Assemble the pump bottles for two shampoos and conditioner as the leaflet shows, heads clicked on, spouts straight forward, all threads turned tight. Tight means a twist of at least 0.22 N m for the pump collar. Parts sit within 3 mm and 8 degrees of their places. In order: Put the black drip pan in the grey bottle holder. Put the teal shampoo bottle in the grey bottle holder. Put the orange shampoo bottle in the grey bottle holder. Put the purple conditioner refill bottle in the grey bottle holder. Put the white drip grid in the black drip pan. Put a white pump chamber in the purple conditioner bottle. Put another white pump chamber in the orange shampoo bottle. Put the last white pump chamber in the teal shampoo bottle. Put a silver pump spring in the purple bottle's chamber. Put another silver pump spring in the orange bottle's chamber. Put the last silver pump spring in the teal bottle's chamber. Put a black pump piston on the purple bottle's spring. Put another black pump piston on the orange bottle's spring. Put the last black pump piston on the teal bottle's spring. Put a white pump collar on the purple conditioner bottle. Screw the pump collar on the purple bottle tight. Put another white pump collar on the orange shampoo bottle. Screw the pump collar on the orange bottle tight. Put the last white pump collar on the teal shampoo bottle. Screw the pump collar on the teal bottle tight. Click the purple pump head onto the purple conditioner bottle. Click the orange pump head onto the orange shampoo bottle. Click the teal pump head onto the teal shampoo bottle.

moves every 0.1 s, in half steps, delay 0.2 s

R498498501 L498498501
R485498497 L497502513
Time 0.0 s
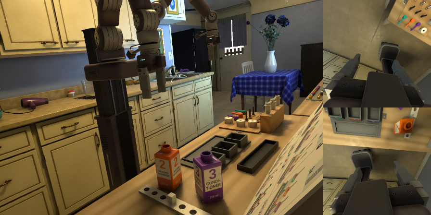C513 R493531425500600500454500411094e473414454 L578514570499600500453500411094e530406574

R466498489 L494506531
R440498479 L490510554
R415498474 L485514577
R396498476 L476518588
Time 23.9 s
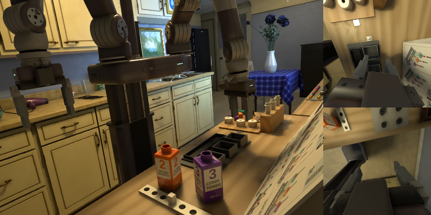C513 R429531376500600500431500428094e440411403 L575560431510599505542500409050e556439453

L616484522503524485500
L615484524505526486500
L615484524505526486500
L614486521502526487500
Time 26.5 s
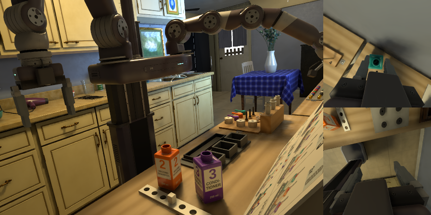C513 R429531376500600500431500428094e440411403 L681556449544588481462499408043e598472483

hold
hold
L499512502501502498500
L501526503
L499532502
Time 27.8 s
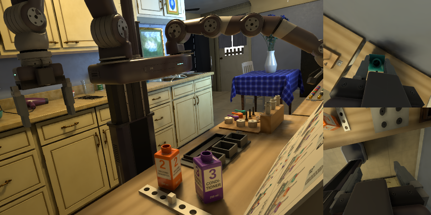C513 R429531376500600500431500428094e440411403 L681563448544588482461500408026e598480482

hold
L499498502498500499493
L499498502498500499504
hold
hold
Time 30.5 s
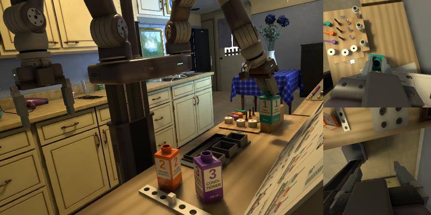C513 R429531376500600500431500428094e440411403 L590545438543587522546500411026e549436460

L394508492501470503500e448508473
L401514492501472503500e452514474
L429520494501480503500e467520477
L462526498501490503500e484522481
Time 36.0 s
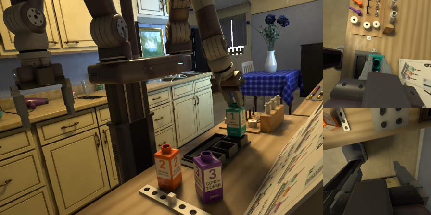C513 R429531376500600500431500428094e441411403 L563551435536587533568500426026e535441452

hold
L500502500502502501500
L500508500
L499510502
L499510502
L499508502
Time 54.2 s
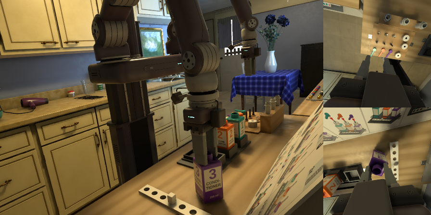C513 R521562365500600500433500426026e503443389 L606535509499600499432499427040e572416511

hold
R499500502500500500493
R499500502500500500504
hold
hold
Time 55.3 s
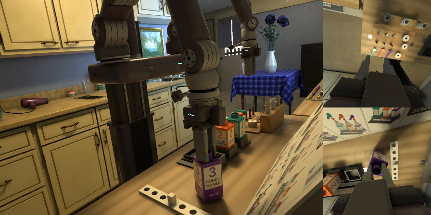C513 R522558367500600500434500424026e502439390 L606535508499600499432499427040e572416511

R519454574500468500500
R521462578503464499500
R521470578503464499500
R520476580503464499500
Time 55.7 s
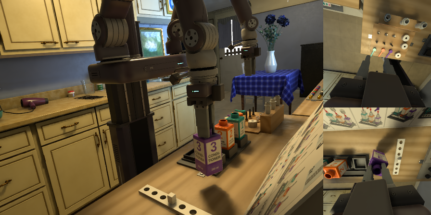C513 R526549381500600499452499412026e504429401 L606535509499600499432499427040e572416511

R520488577500464500500
R517498570500468500500
R510514548503478499500
R506526523503490499500
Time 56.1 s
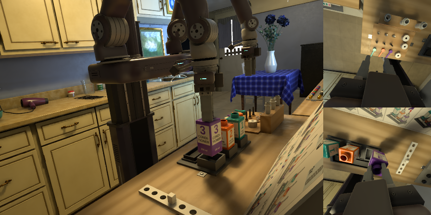C513 R530547397500600499475499403026e508425411 L606535509499600499432499427040e572416511

R500522507
hold
hold
hold
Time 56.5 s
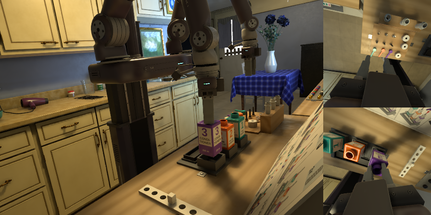C513 R531551400500600500479500402026e511428412 L607535508499600499432499427040e572416511

hold
hold
R498500499498498499500
R499504502
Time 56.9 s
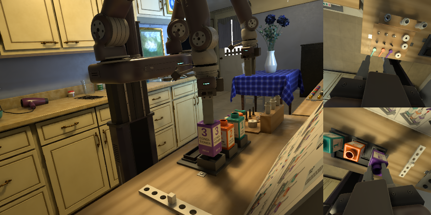C513 R531551400500600500479500402026e511428412 L606535509499600499432499427040e572416511

R498508503
R496510502500498500500
R497508501
R497508501
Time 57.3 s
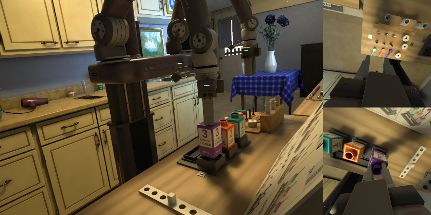C513 R531552400500600500481500402026e512429412 L606535509499600499432499427040e572416511

R497510501
R497510501
R497508501
R497508501
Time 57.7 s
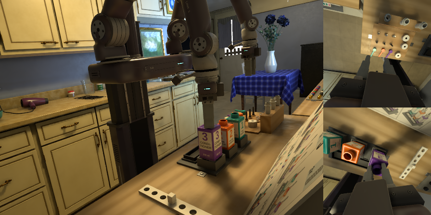C513 R531555400500600500481500402026e513431411 L606535509499600499432499427040e572416511

R497508501
R498510499
R498510499
R497508501
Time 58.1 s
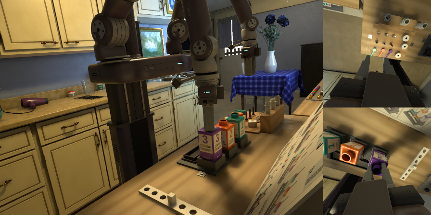C513 R531557400500600500481500402026e514433410 L606535509499600499432499427040e572416511

R497508501
R497508501
R497508501
R497508501
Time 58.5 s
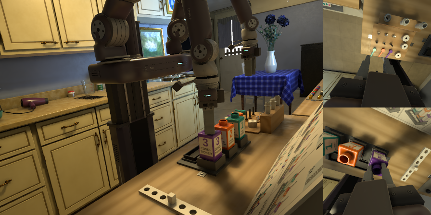C513 R531560400500600500481500402026e515435410 L606535509499600499432499427040e572416511

R497506501
hold
hold
R497502501498500499514
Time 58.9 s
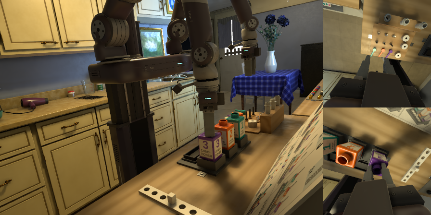C513 R531561400500600500481500402026e515436410 L606535509499600499432499427040e572416511

hold
R497500501500500500500
hold
R497488498
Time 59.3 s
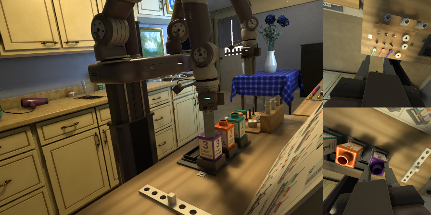C513 R531561400500600499481499402040e515437410 L606535509499600499432499427040e572416511

R495468497500498500500
R486454488500490500500
R473454472500478500500
R462468457500470500500
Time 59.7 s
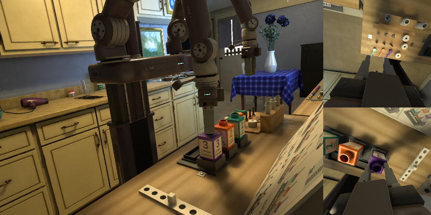C513 R529554398500600499486499401040e512432410 L607535509499600499432499427040e572416511

R455490449500464500500
R454510446500462500492
R453522448500462500500
R453526448499462502500
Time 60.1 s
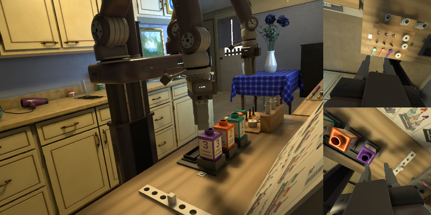C513 R521553387501600500513499401032e505429403 L606535509499600499432499427040e572416511

R452530450499462502500
R453534448500462500500
R453536448500462500500
R453538448499462502500
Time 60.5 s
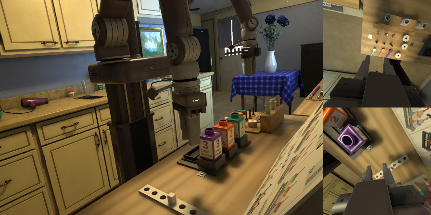C513 R512559378501600500537500407032e499435393 L606535509499600499432499427040e572416511

R453540448497462501500
R455546449498462499500
R457552450498464499500
R464552460497472501500
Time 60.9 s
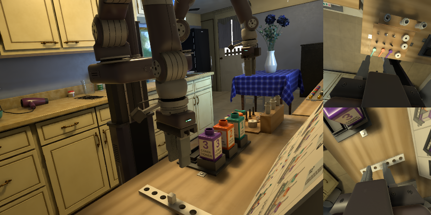C513 R502569365501600500564500424032e493444383 L606535509499600499432499427040e572416511

R477546477499482502500
R490532490
R497516498497498501500
hold
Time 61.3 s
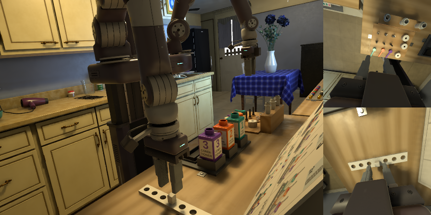C513 R498578360500600500573500431032e489453378 L606535508499600499432499427040e572416511

R498498503
hold
R501506503
R502518504501498498500
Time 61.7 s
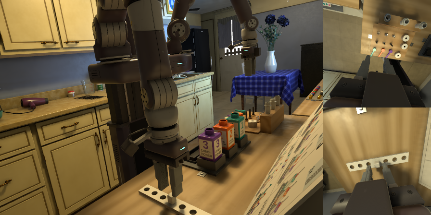C513 R498578360500600499573499431032e490454378 L606535509499600499432499427040e572416511

R501526506503496499500
R501528503
R499520502
hold
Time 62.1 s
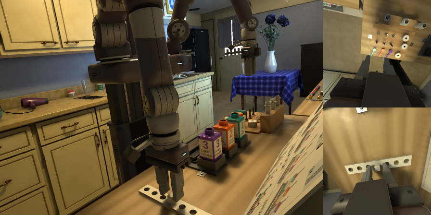C513 R498583361500600501574500433032e490459377 L606535508499600499432499427040e572416511

hold
R499498502
R499500502498500499479
hold
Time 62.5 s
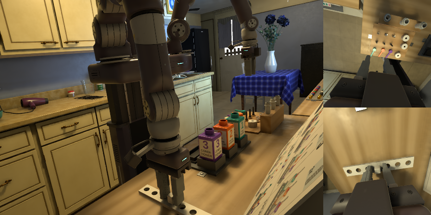C513 R498584361500600500574500433029e490460376 L606535509499600499432499427040e572416511

hold
hold
R500498500500500500495
hold
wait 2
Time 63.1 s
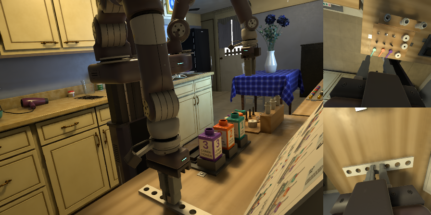C513 R498584361500600500574500433015e491460377 L606535508499600499432499427040e572416511

R500480507500504500500
R501464516500510500500
R505464535500520500500
R503470556500528500500
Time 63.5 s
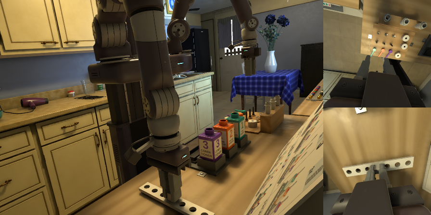C513 R499580362500600500572500430015e491456378 L606535508499600499432499427040e572416511

R494476569500534500500
R482480578502536501500
R475484585502536501500e508480523 Le498500499
R469486586501538498500
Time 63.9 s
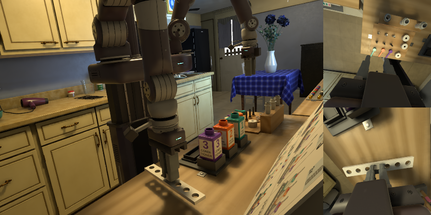C513 R498575376500600499553499415015e494449383 L606535509499600499432499427040e572416511

R469488586501538498500
R473490584502536501500
R484490579502536501500
R493490573500536500500
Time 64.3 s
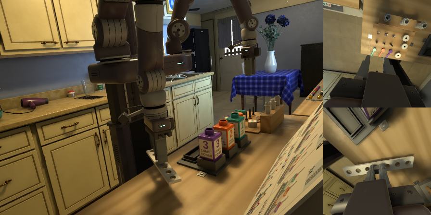C513 R492573395500600499527499404015e496447388 L606535509499600499432499427040e572417511

R508492566501536498500
R523492558503536499500
R542492549503536499500
R555494540500536500500
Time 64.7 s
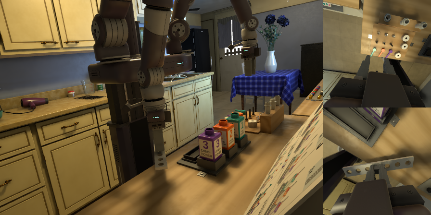C513 R494571409500600499499499400015e505447397 L606535509500600499432499427040e572417511

R569494534500538500500
R578494528501538498500
R586496523501536498500
R588498520501536498500
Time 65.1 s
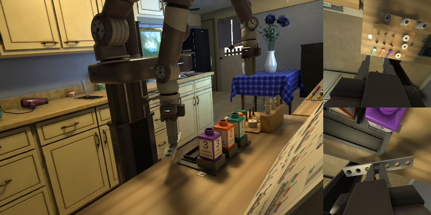C513 R510570417499600499468499405015e517444412 L607535509499600499432499427040e572417511

R584498522501536498500
R579500526501536498500
R566504531501536498500
R552510534499532497500
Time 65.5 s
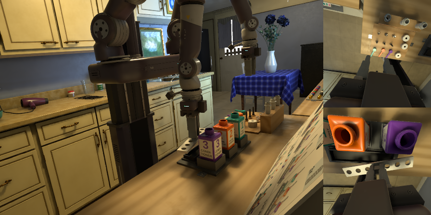C513 R526570422499600499446499416015e523444423 L607535509499600499432499427040e572417511

R533520526499522497500
R517524514500512500500
R507516505500506500500
hold
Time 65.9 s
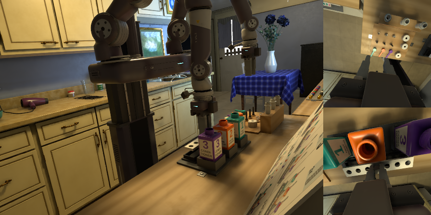C513 R534575428499600499432499427015e528448429 L607535509499600499432499427040e572416511

hold
hold
hold
R498502499
R497508498501498498500
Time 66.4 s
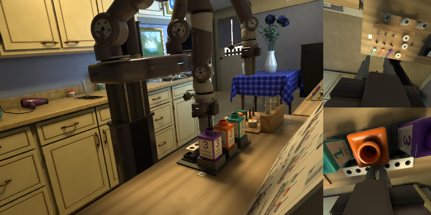C513 R534575428500600499432499427015e528449430 L606535509499600499432499427040e572417511

R496510499e502510494 Le498500499
R496508499e505508493
R496508499501500498500e503508495
R498508499e502510497
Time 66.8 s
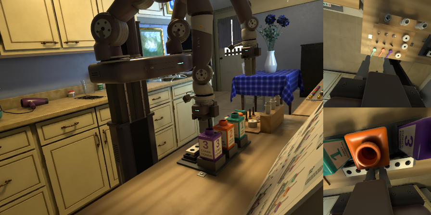C513 R534577428500600500432500426015e528451429 L607535509500600499432499427040e572417511

R498508499e504510498
R497508501e504510498
R497508501
R497508501
